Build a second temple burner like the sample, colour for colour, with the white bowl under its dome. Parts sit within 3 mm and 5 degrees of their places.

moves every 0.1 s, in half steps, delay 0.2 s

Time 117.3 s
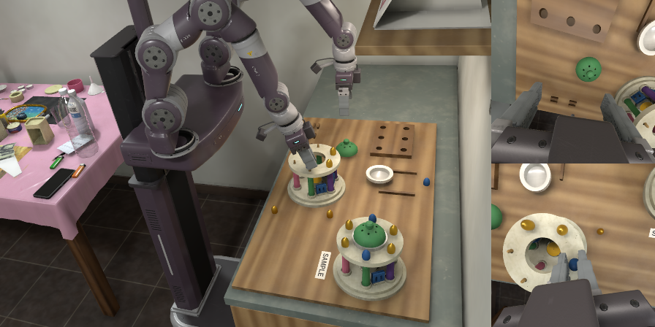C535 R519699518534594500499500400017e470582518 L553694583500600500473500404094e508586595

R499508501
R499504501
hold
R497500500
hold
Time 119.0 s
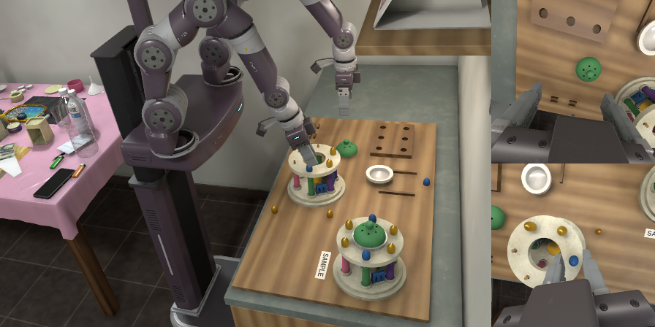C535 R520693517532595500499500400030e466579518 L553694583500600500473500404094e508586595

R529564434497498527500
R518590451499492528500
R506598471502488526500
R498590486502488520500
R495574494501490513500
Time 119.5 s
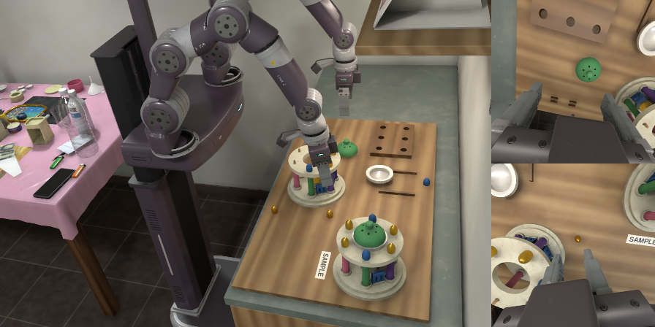C535 R527704501512599498499498400034e482589510 L553694583500600500473500404094e508586595

R494552500500494508500
R496532501
R499514501500498500500
hold
hold
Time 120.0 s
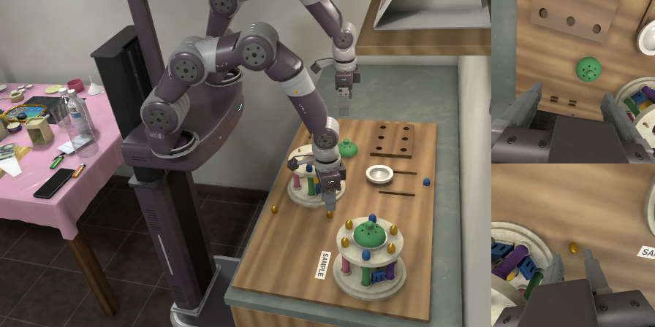C535 R527721499500600500506500400034e492604507 L553694583500600500473500404094e508586595

R497498500
R497500500
R499512499
R499526499
R499534499
R497534500
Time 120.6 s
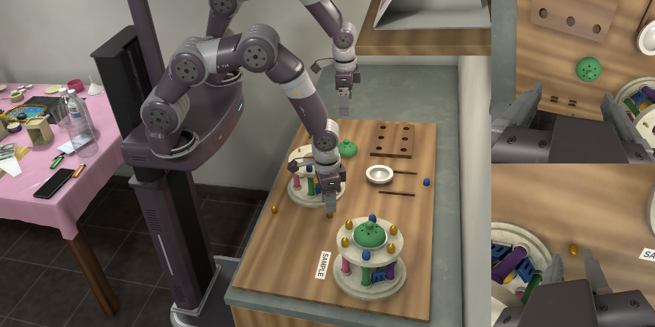C535 R527723499500600500507500400034e493605506 L553694583500600500473500404094e508586595

R497526500
R497516500500500500477
hold
R499500501
hold
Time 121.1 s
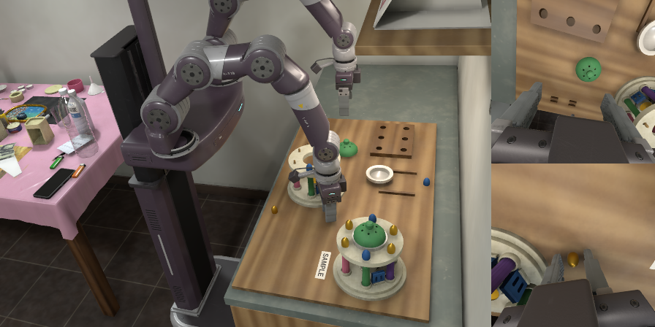C535 R527730499500600500507500400034e496612506 L553694583500600500473500404094e508586595

R499496501
R500482500500500500494
R499464499
R497442500
R496420504
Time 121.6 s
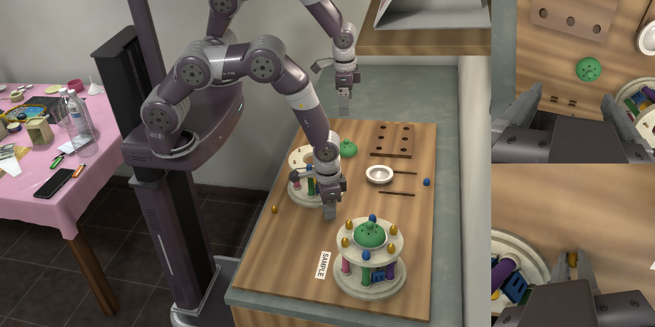C535 R527730499500600500507500400016e495611506 L553694583500600500473500404094e508586595

R495396512500498500500
R490380525500494500500
R483380547501486501500
R472392571500480503500
R465420596500472503500
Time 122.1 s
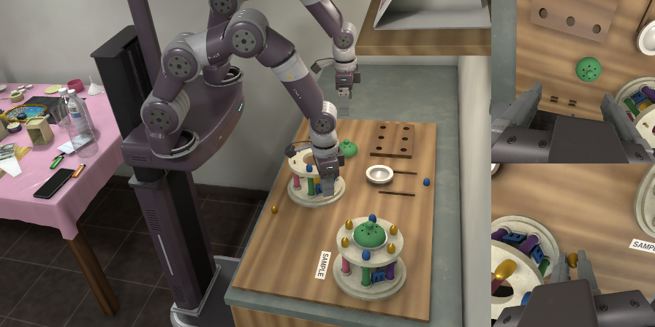C535 R527710501501600500508500400016e486593509 L553694583500600500473500404094e508586595

R459448615501464501500
R455478624501460501500
R457502620501460501500
R462528596503466503500
R474542567504476502500
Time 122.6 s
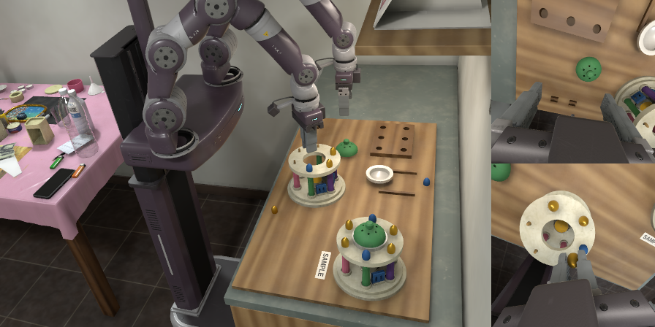C535 R518689527501600499534499406016e472579523 L553694583500600500473500404094e508586595

R485542535503486500500
R494532514
R496518504
hold
hold
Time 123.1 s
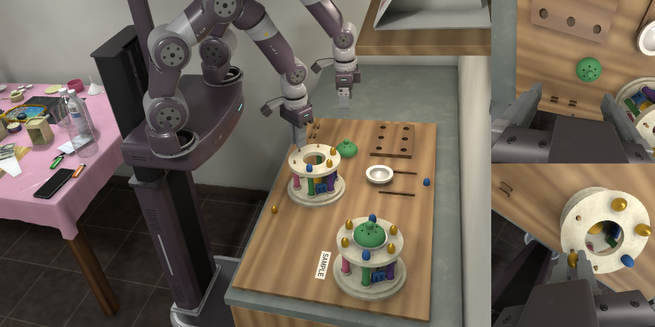C535 R513698542500600500551500414016e474583532 L553694583500600500473500404094e508586595

hold
hold
R500502500
R500506500
R497508500
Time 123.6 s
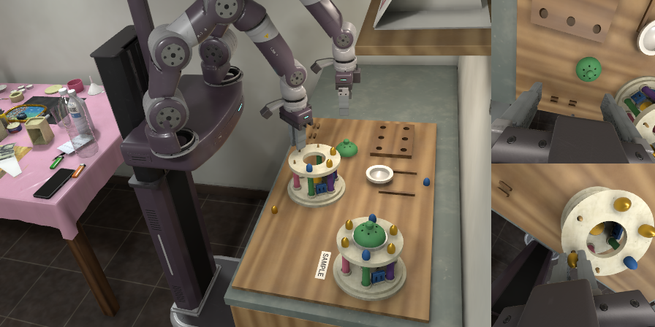C535 R512699542500600500551500414016e475584532 L553694583500600500473500404094e508586595

R497510500
R497510500
R497508500
R497508500
R497508500
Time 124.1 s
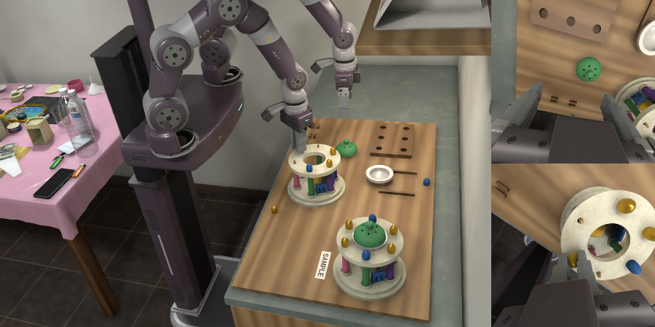C535 R512701543500600500551500414016e476586532 L553694583500600500473500404094e508586595

hold
hold
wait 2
R499498499500500500514
hold
hold
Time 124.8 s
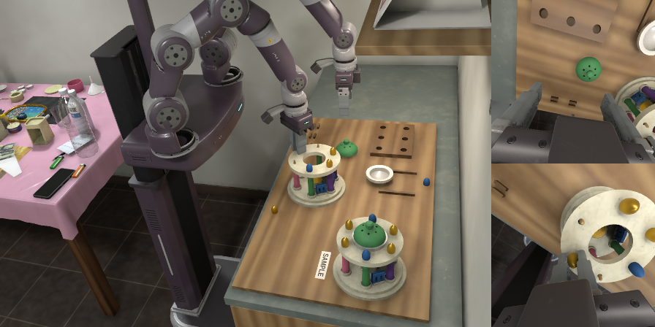C535 R512703543500600500551500414016e477587533 L553694583500600500473500404094e508586595

hold
R497496500
R497484500
R496468498
R492456491500502500500
R484454479500506500500
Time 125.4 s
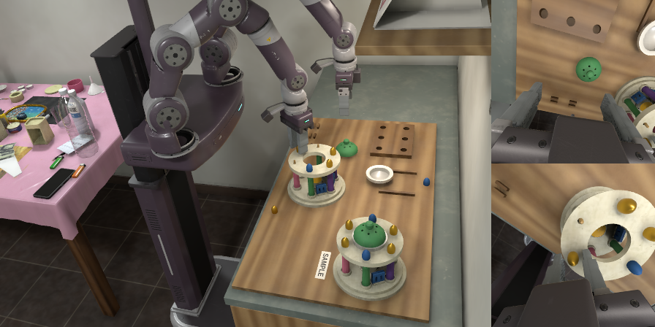C535 R512701543500600500551500414030e476586532 L553694583500600500473500404094e508586595

R463478453500514500500
R444506426500522500504
R432532410500530500500
R430550404500534500500
R434568412499536501500
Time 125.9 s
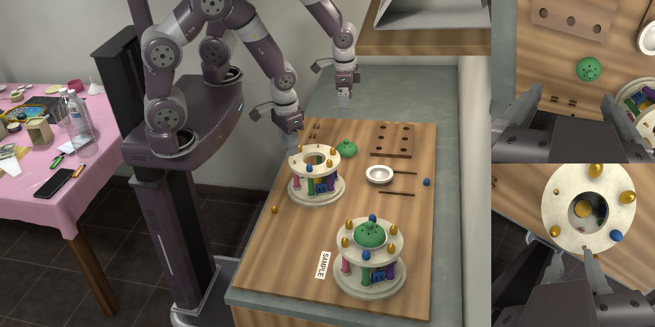C535 R504696531500600501540500409034e469579526 L553694583500600500473500404094e508586595

R440580425499534501500
R457582447497524500500
R473576467497516500500
R484556485
R493534495
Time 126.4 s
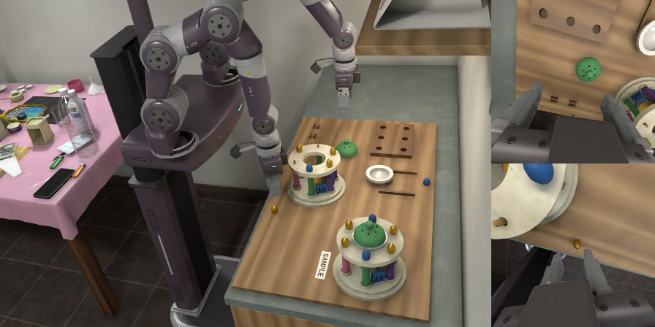C535 R491713512500600501516501401034e475588514 L553694583500600500473500404094e508586595

R497516500
hold
hold
hold
R500514500e520514498
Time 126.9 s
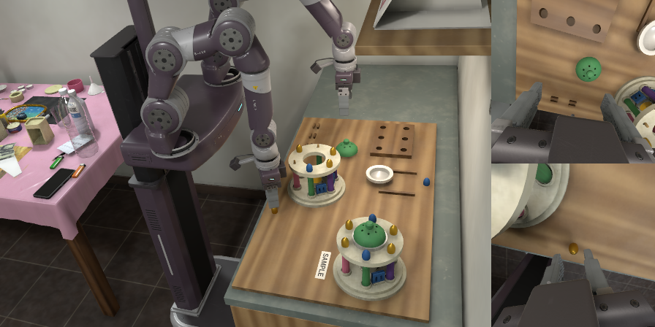C535 R489722511500600500512500401034e480596512 L553694583500600500473500404094e508586595

R500528500e529528496
R500536500e533534495 Le501502499
R499534499e524534497
R497524500e516526497
R497514500500498500477e510516499
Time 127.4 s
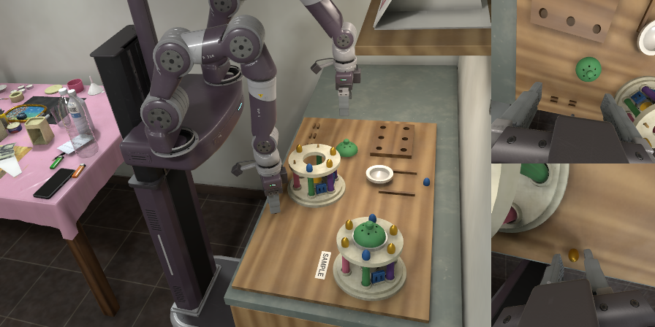C535 R490728510499600500512500401034e485600511 L553695583500600500473500404094e509586595

R499506501
hold
hold
R497500500500502500494
R499486501
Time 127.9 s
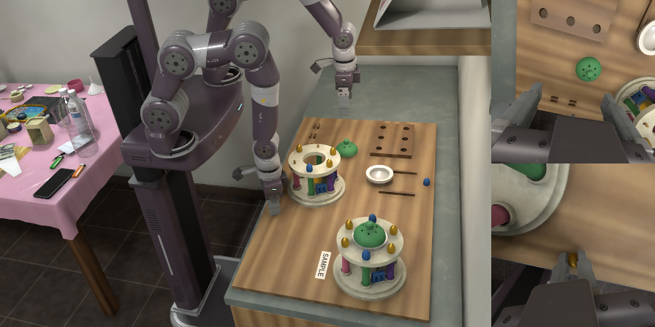C535 R489731510499600500513500401016e487604511 L553694583500600500473500404094e508586595

R500468500500500500500
R503442503500498500500e480444505 Le500502500
R503422506500496500500
R515404516500492500500
R527392530500486500500
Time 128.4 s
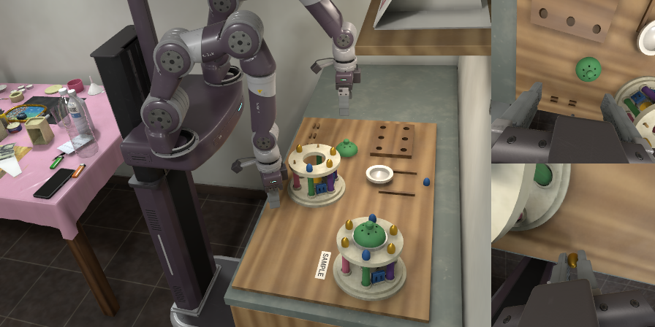C535 R490722511500600500513500401016e485598512 L553694583500600500473500404094e508586595

R544402546500478500500
R559422563501474501500
R562450566501474501500
R555474558501478501500
R537496542500484500500
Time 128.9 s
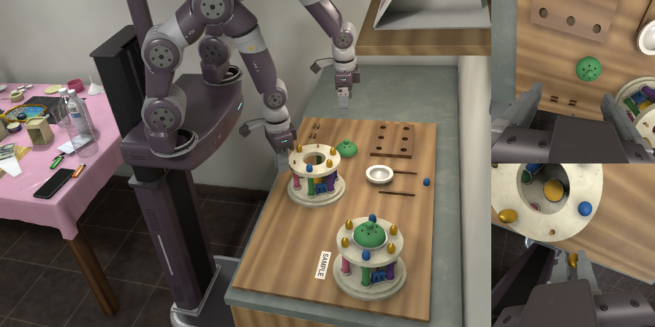C535 R500699522500600499530500405016e471579520 L553694583500600500473500404094e508587595

R519508524
R505510509
R499506501
hold
hold
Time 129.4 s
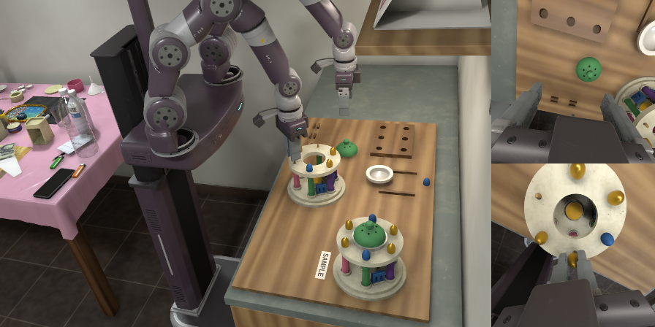C535 R508699529500600499538500408016e474580525 L553694583500600500473500404094e508586595

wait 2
R499500499
R497504497
R497508497
R499510499
R497510500
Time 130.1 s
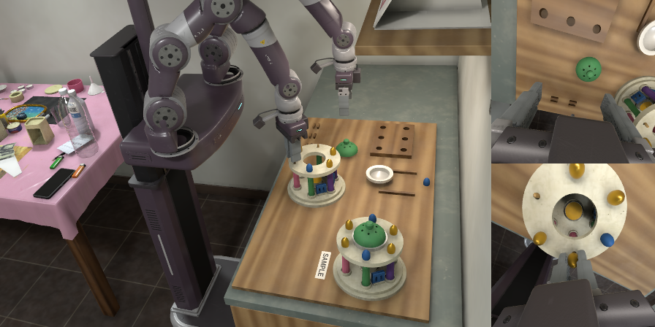C535 R508700529500600499538500408016e475581525 L553694583500600500473500404094e508586595

R497510500
R497510500
R500508500
hold
R497498500
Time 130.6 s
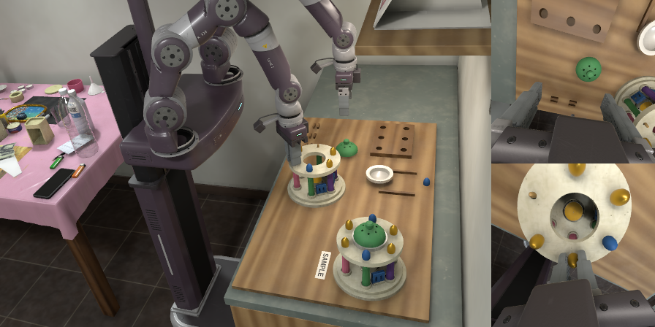C535 R508702529500600499538500408016e477583525 L553694583500600500473500404094e508586595

hold
hold
hold
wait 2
R499498499500500500514
hold
